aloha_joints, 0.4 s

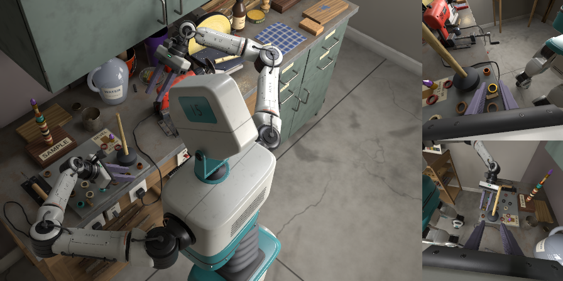R joints 117 58 -99 87 -43 79 125, 489 -194 257, 6 66 -74, 100 -8 0, 44. L joints 91 38 -107 92 -45 52 -73, 445 19 30, -19 -68 -71, -96 27 0, 36. Torso joints 350. Base. Camera -377 598 1436, 38 -50 -78, -78 -63 2
[1.597, 0.657, -1.862, 1.602, -0.786, 0.910, -1.270, 0.28, 2.035, 1.013, -1.732, 1.526, -0.743, 1.381, 2.190, 0.34, 0.350, 0.000, 0.000, 0.000]

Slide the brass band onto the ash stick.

[1.605, 0.660, -1.860, 1.606, -0.784, 0.915, -1.263, 0.00, 2.035, 1.013, -1.732, 1.526, -0.743, 1.381, 2.190, 0.34, 0.350, 0.000, 0.000, 0.000]
